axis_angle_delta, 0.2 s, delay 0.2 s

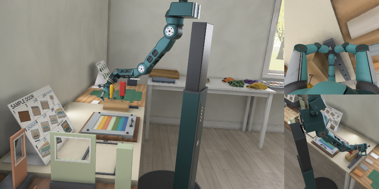R 569 12 832, 0 0 -100, -48 -87 0, 18, tips 0 -17 136, 15 9 137, -15 9 137. Base. Camera -496 1590 1379, 43 -87 -24, -89 -45 7

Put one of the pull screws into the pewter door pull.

position: 0.0 0.4 -1.5; thumb: 0.0 0.0 0.1; index: 0.0 0.0 0.0; middle: 0.0 0.0 0.0
base: 0.0 0.0 0.0
